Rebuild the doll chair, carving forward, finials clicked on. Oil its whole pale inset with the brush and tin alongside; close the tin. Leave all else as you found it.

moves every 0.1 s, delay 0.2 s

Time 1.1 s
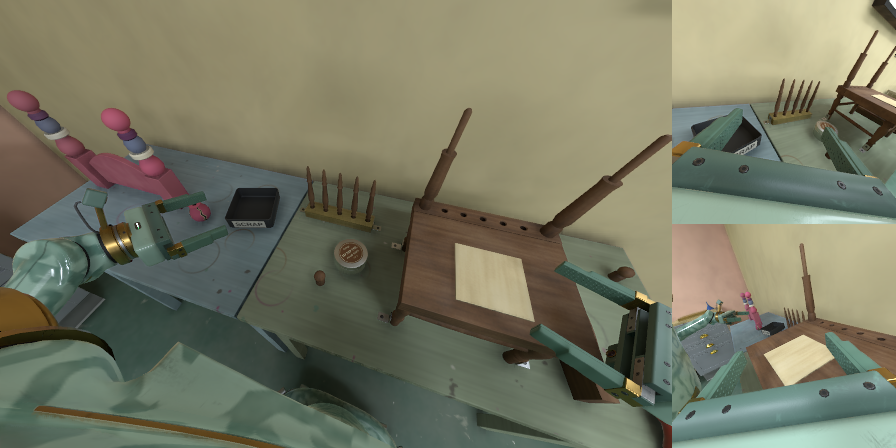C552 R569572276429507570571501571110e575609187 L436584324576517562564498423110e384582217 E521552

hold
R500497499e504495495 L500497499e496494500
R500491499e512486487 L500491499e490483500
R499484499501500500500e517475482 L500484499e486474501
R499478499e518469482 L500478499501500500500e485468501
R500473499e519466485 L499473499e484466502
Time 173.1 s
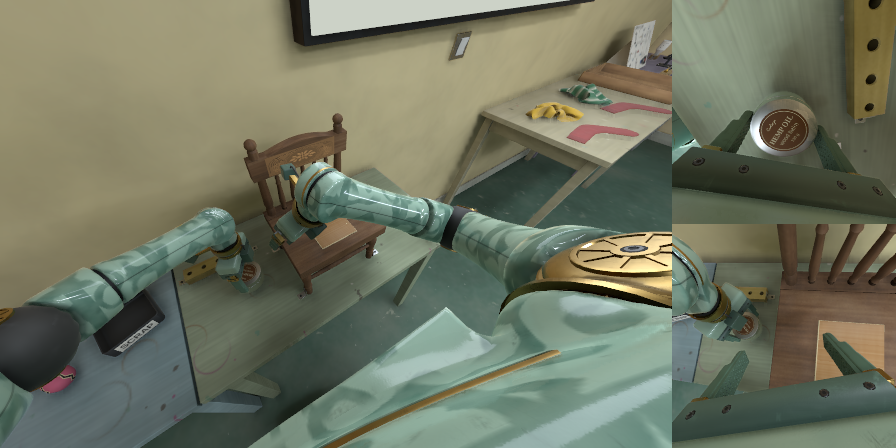C550 R468607328456582537564499577104e558592313 L432643322507600494488507599083e408565259 E469550

R469525466513500516500 L496471477491500489500
R470525466512500516500 L497476482492500491500
R471524466512500515500 L498483488494500494500
R474521471511500513500 L499491494497500497500
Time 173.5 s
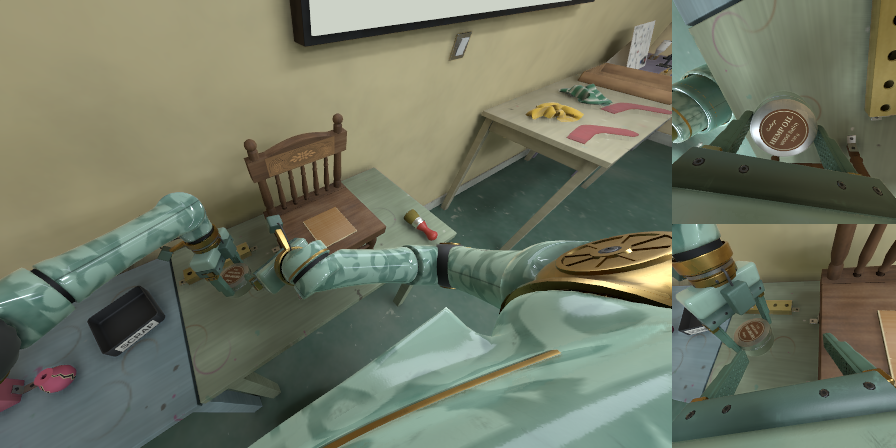C550 R455617314441562551564499576104e555603301 L430630313523596482491521597083e400561255 E469550

R477518477509500510500 L500496498
R481515491506500506500
R485512502502499503500
R492506506
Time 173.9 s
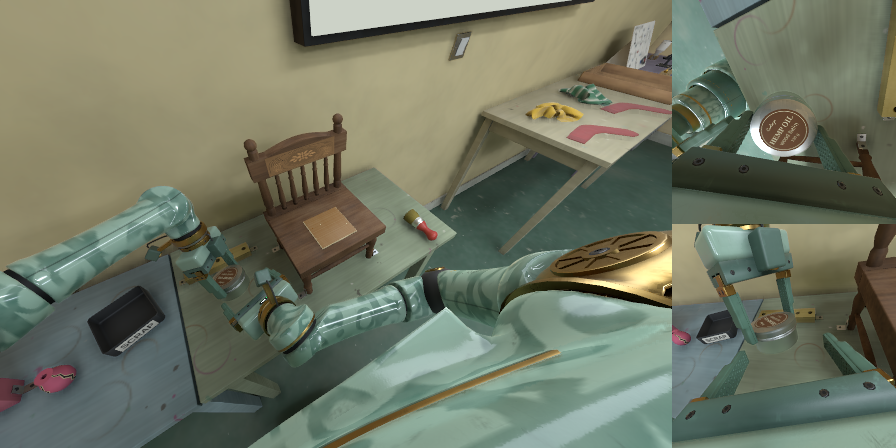C550 R443626303432544559565498576104e549607293 L430627311527594478492525596083e399560255 E469550

hold
hold
hold
hold
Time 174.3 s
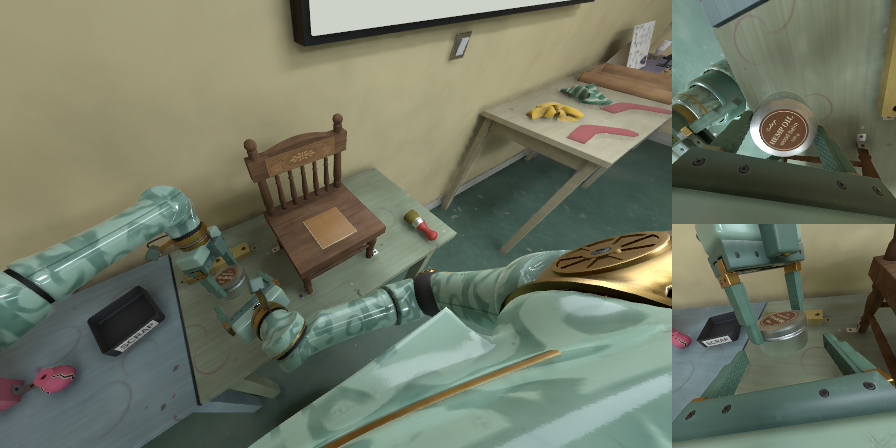C550 R440628305431542559564499576104e547607294 L430627311527594478492525596083e399560255 E469550

hold
hold
R501500499
R501499498
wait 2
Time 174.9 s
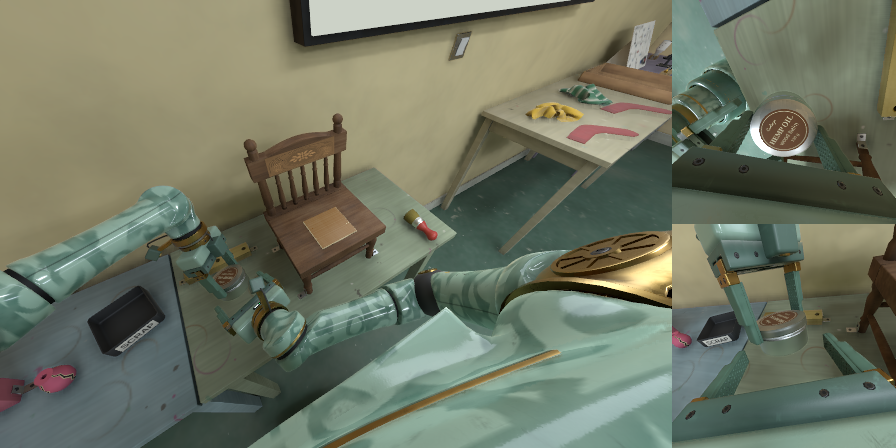C550 R440628305431542559564499576104e547607294 L430627311527594478492525596083e399560255 E469550

hold
R495504504
R489507508
R484509511
R483511512
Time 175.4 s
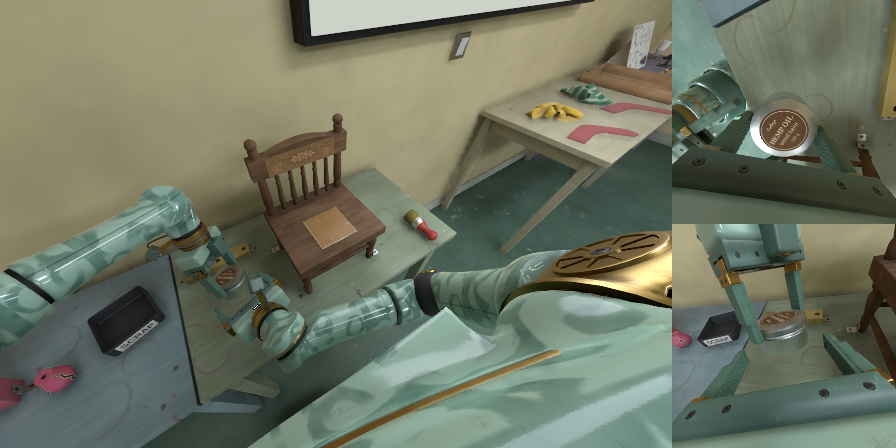C550 R439629306431542559564499576104e545606294 L430627311527594478492525596083e398560255 E469550

R485510512
R488508509
R493504505 L500499499500500499500
hold
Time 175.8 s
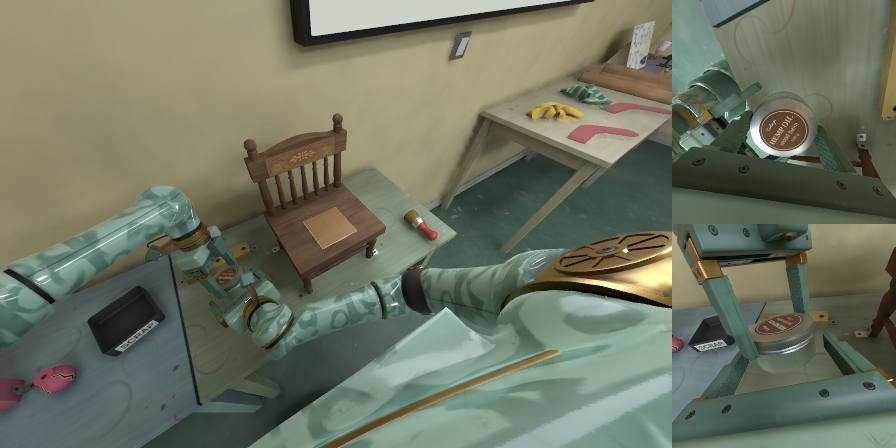C550 R432633311431542559565499576104e540605295 L430627311527594478492525596083e399560255 E469550

R500500500
R500500500501500500460
R500500500501500500460
R501500499500500500460
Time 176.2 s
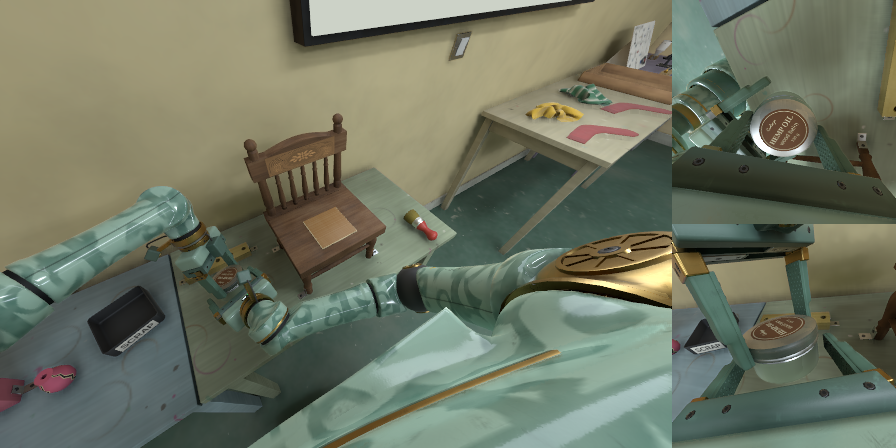C550 R431634312431542559565499576101e539605296 L430627311527594478492525596083e398560254 E469550

R501499499500500500490 L501499500
R500499499500500500490
R500499499500500500490
hold
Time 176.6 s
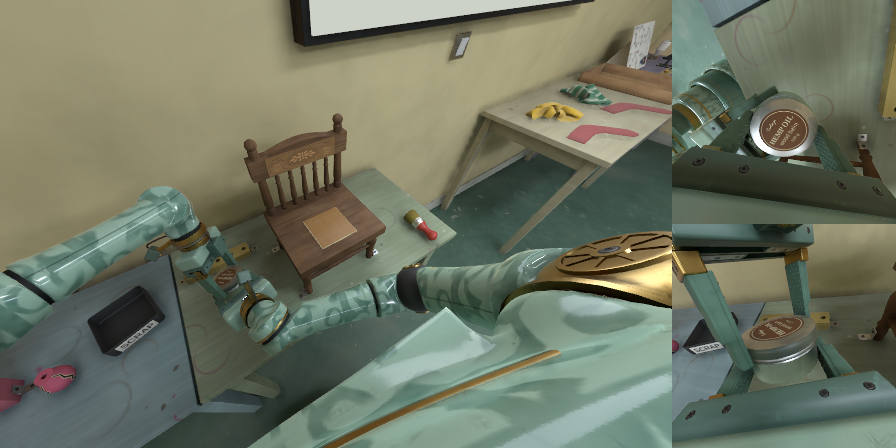C550 R431634312431542559565498576076e539605296 L430627311527594478492525596083e398560254 E469550

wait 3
L500499500502507498500
L500499500505515497500
L501499500507521495500
L501499501508524494500
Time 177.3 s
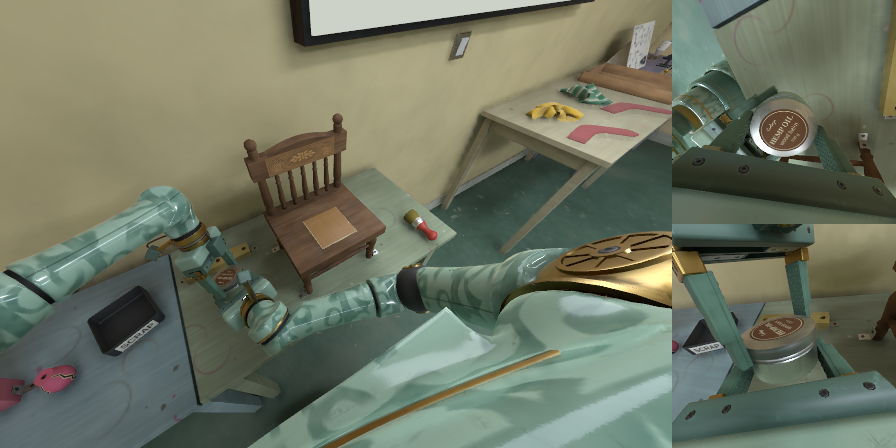C550 R431634312431542559565498576076e539605295 L430627311527593477499524597083e399561254 E469550

L500500501508525494500
L500500501507524494500
L500499500506521495500e501501500
L500499500506517496500
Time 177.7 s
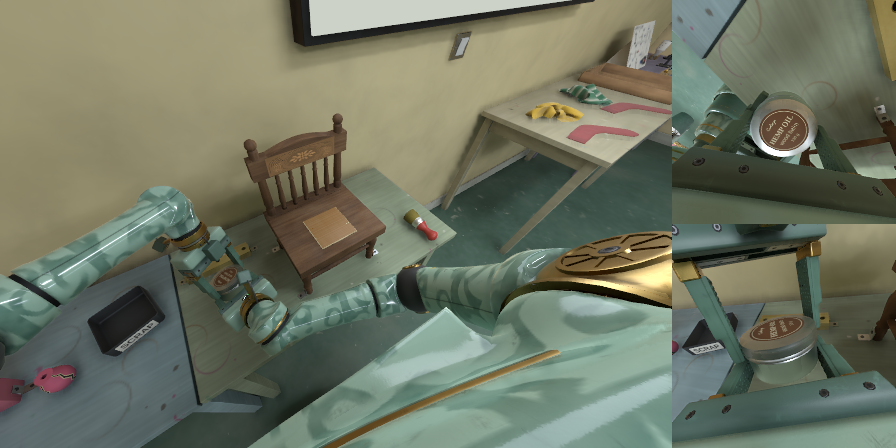C550 R431634312431541560565498576076e539605295 L430627311527593477535513593083e400563254 E469550

L500499500505513497500
L500499500504510498500
L500499500503508498500
L500499500503507498500
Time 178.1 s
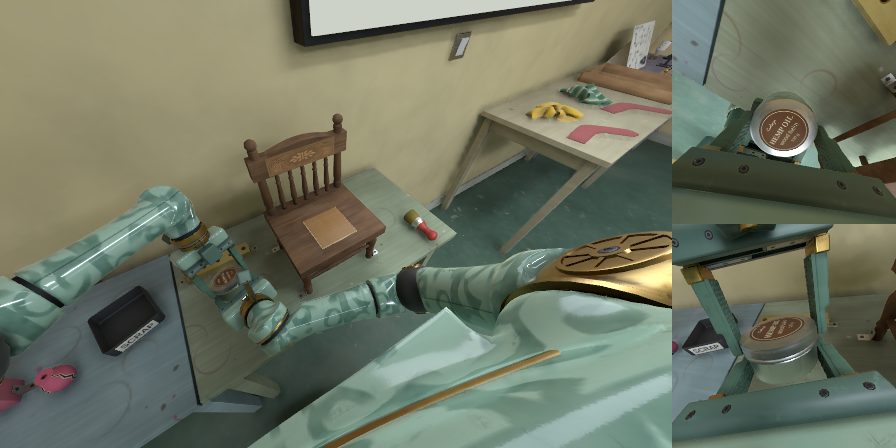C550 R431634312431541560565498576076e539605295 L430627311527594477556504583083e399564254 E469550

L500499501502506499500
L500499501502504499500
L501499501502503499500
hold
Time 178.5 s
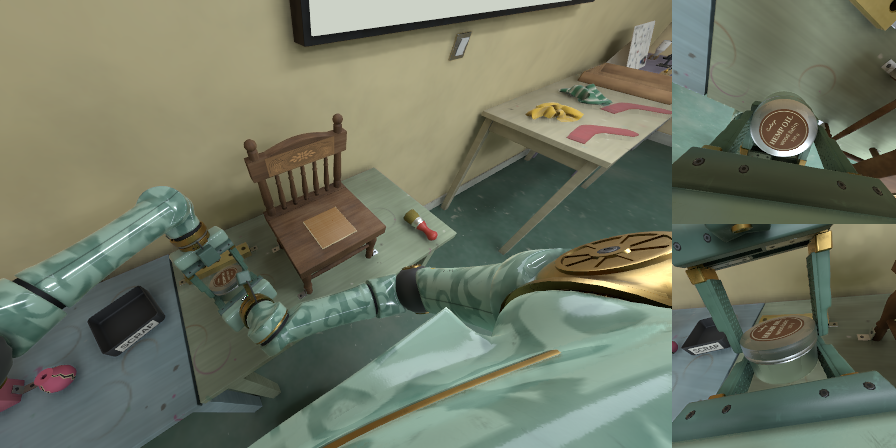C550 R431634313432541560565498576076e539605295 L430627311527593477563501578083e400564254 E469550

L500499500501503500500
L500499500502503500500
L500499500502503499500
hold
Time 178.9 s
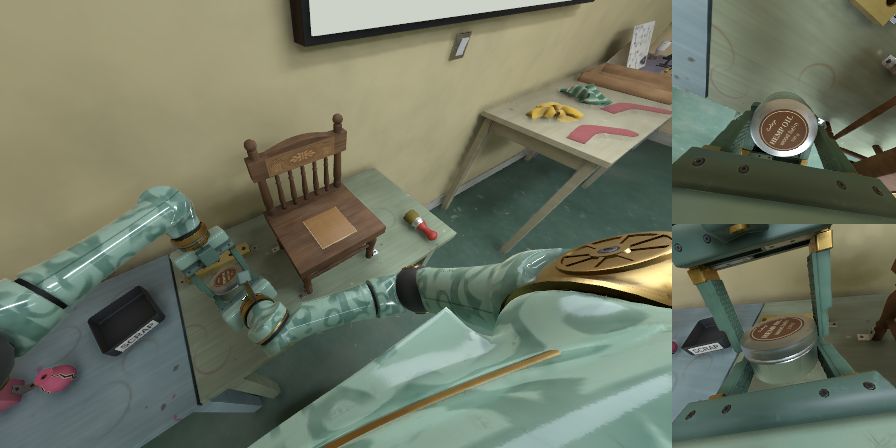C550 R431634312432541560565498576076e539605295 L430627311527593477566500575083e400565253 E469550

L500499501501503499500
L501499501502504499500
R500499499500500500500 L500499499500500500500
R500499499 L500499499
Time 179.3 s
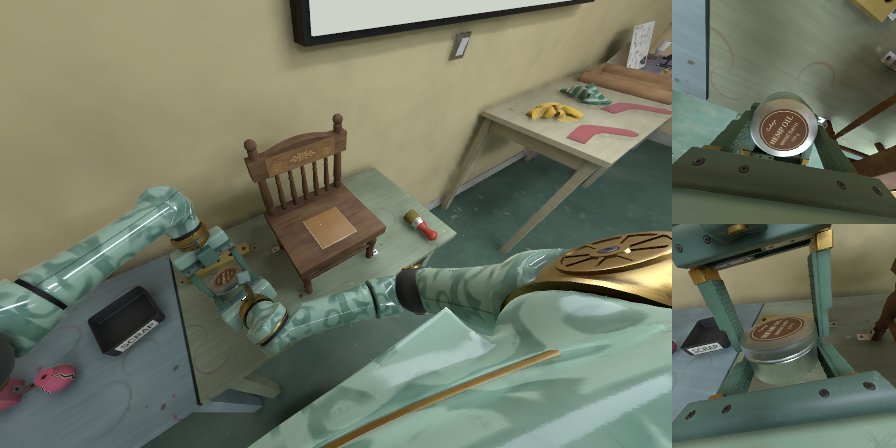C550 R431634313432542561566497575076e538605295 L430627311527593477567499574083e400565254 E469550

hold
hold
hold
R500499500500500500528
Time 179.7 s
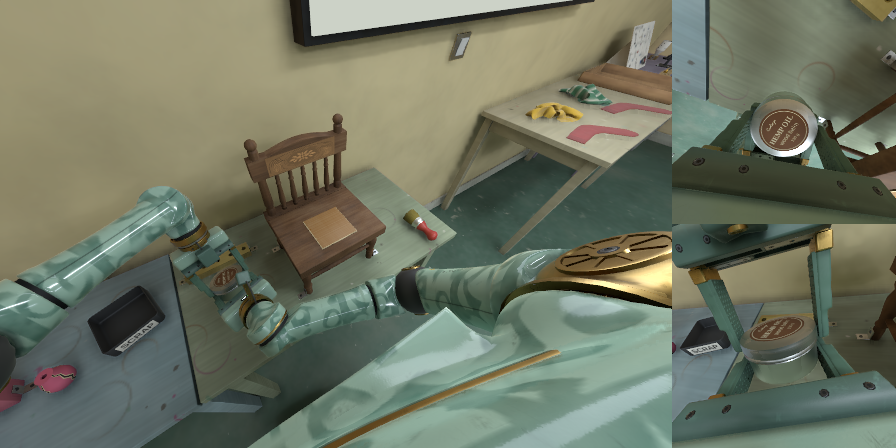C550 R431634312432542561566498575076e538605295 L430627311527593477567499574083e400565253 E469550

hold
hold
hold
hold
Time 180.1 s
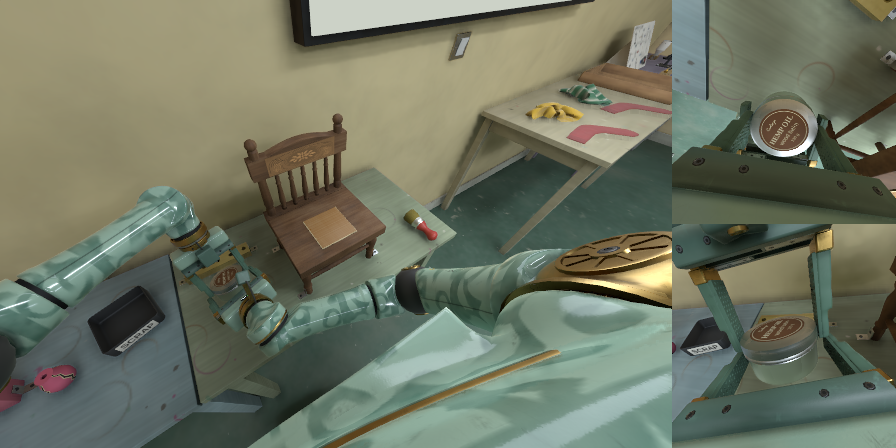C550 R431634313432542561566498575104e538605295 L430627311527593477567499574083e400565253 E469550

hold
R501500499
R506496494
R514491488
R523484482 L501503502502501501500
R529478478498500498500 L501507505504504503500
R531469486495500494500 L503513509506506504500
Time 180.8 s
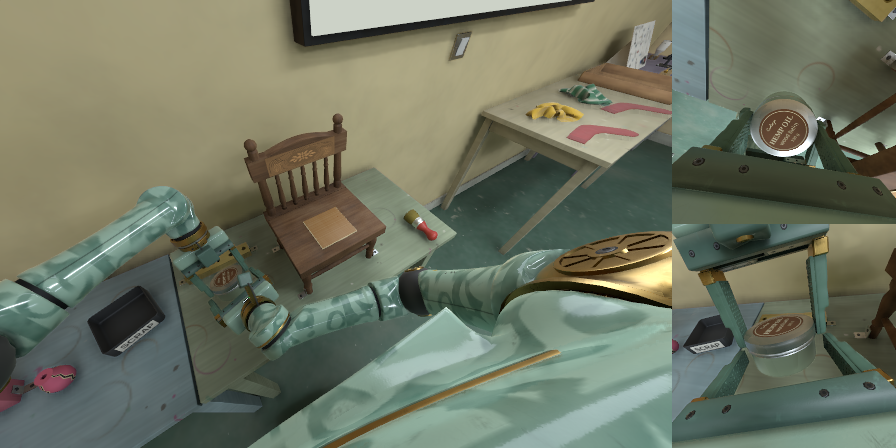C550 R435632309432542561566498575104e544606293 L430627311527593477567499574083e400565253 E469550

R530462498492500490500 L503518513508508506500
R529462511489500488500 L504521517510510507500
R530465521488500487500 L504521518511511508500
R530469528489500486500 L504522517510511509500
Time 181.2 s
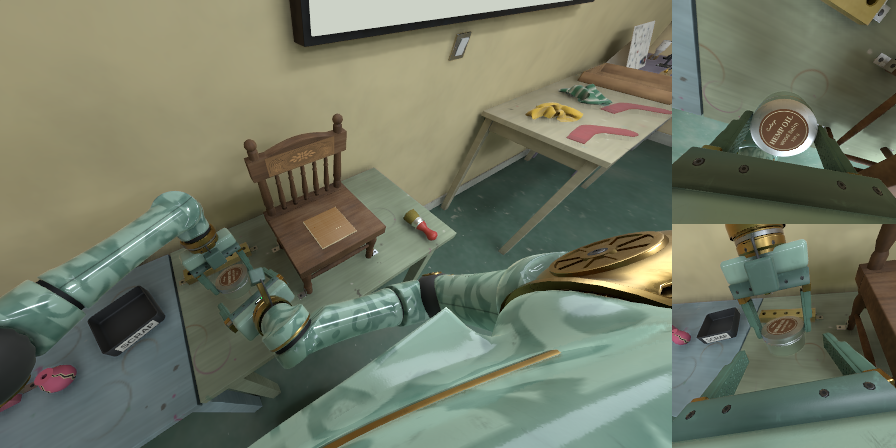C550 R448618305437554556565498576104e550607293 L430634315518597484574497567083e405568255 E469550

R530473533489500486500 L503522516510511509500
R530477537489500487500 L502522512508509507500
R531481538489500487500 L501520507506507506500
R532485538489500487500 L501520503
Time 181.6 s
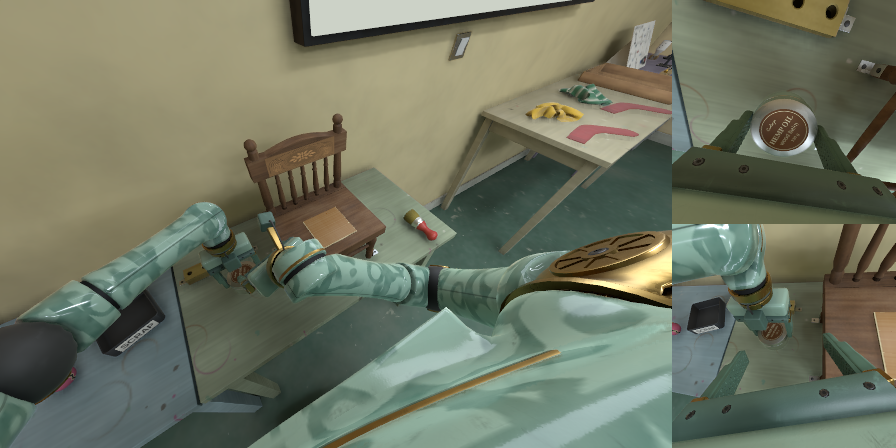C550 R461606317449574545565498576104e549604298 L432644322504600495584499554083e411573257 E469550

R532488535489500487500e504478531 L501519501502502501500
R527490528491500490500e512473534 L501515500
R520493520494500493500e516473530 L500511500
R512496510497501496500e512482518 L500505500
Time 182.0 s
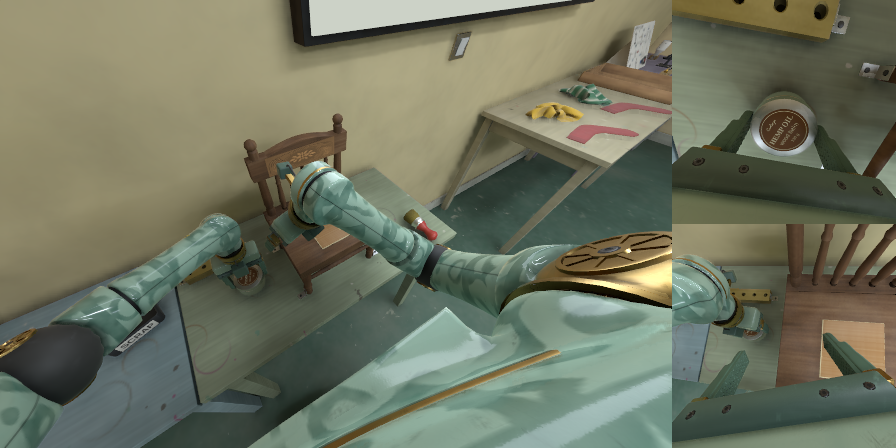C550 R474600332463587532564499577104e551596310 L432652324500600499587500549083e415576257 E469550

R504499503499501498500
R500500500
hold
hold
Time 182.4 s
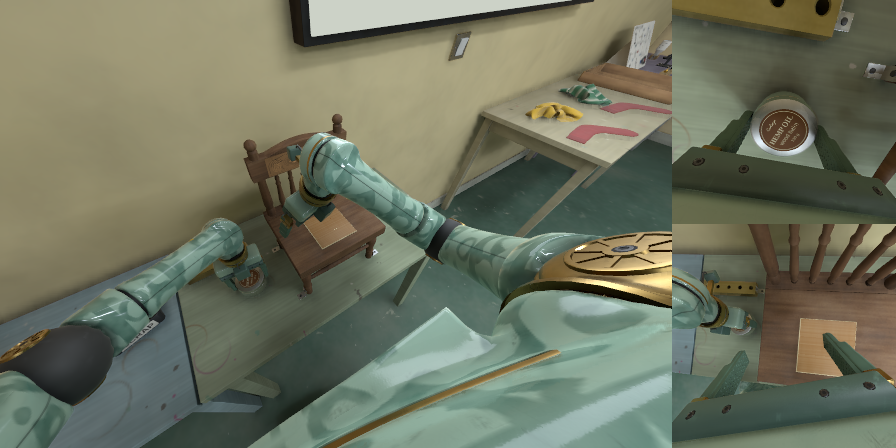C550 R478599336468591528565499576104e554591315 L432654324500600500587500549083e416576258 E469550

L500499500
hold
hold
hold
L500500499500500500521
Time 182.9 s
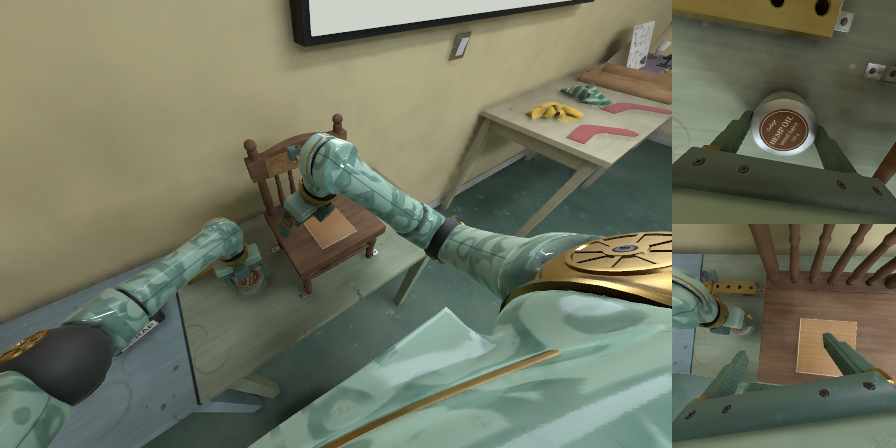C550 R478599336468591528565499576104e554591315 L432654324500600500587500549083e416576257 E469550

hold
hold
L500499500
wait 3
L500494499
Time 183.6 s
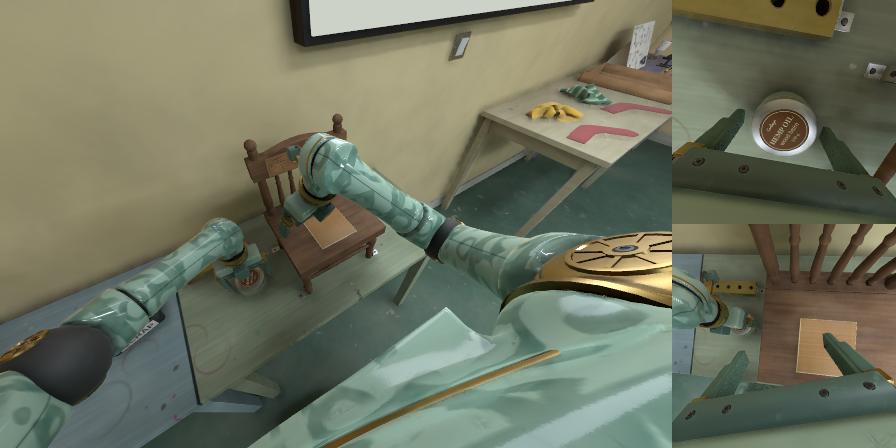C550 R478599336468590528565499576104e554591315 L432654324500600499587500549104e416576257 E469550

L500487499
L500475499
L500464499
L500458500
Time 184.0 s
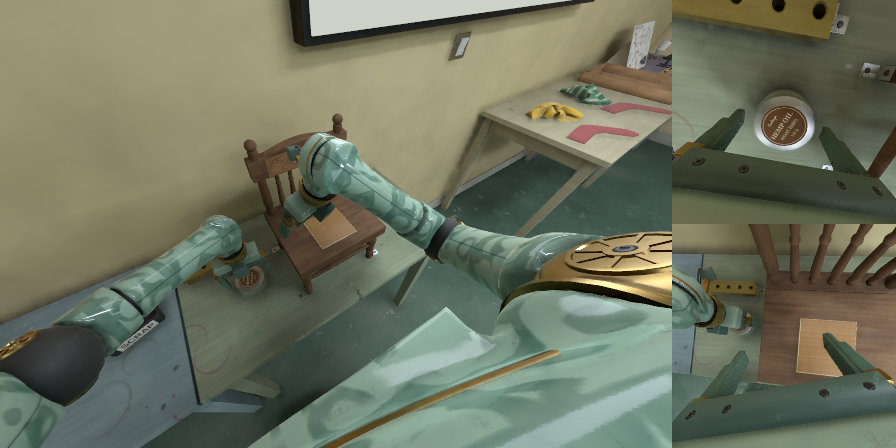C550 R478599336468590528565499576104e554591314 L432648324500600500587500549104e413574257 E469550

L500456500
L500462499
L500472499
L499484499
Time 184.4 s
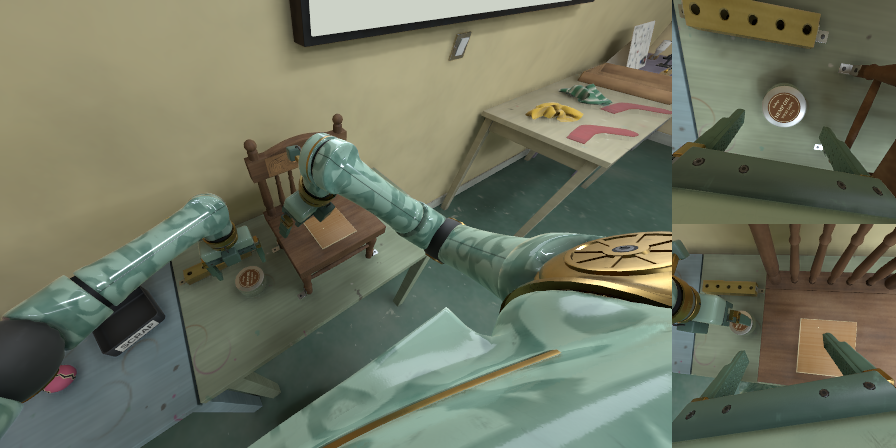C550 R478599336468590528565499576104e554591314 L432631324500600500587500549104e406567257 E469550

hold
L501499500
hold
hold
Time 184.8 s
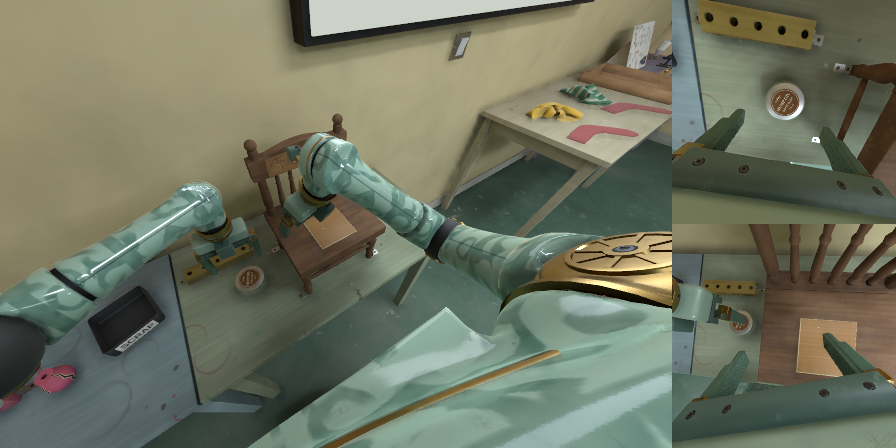C550 R478599336468591528565499576104e554591315 L432627324500600500587500549104e405565257 E469550

hold
hold
hold
hold
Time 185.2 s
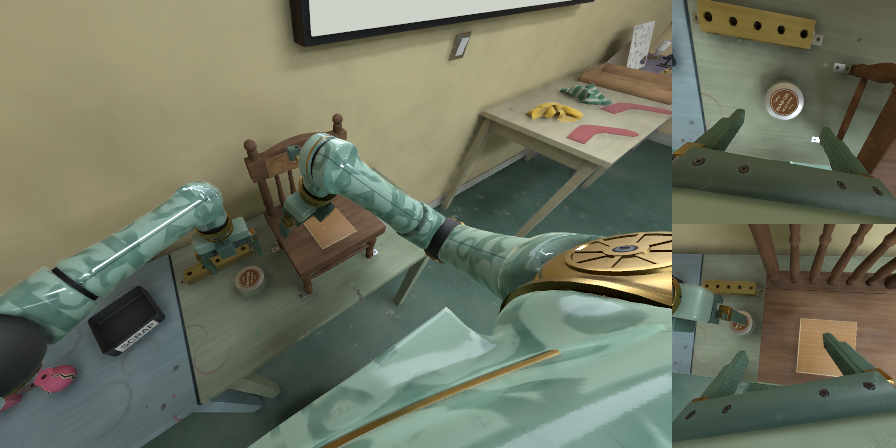C550 R478599336468590528565499576104e554591315 L432627324500600500587500549104e405565257 E469550

hold
hold
hold
hold
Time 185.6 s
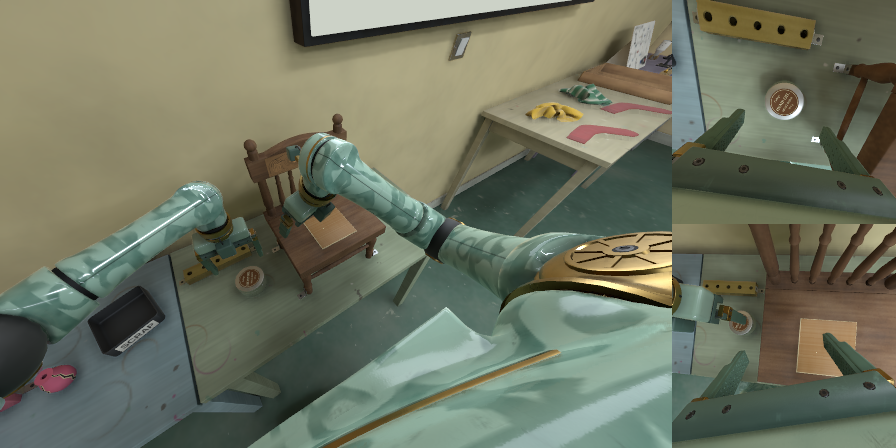C550 R478599336468590528565499576104e554591315 L432627324500600500587500549104e405565257 E469550

done
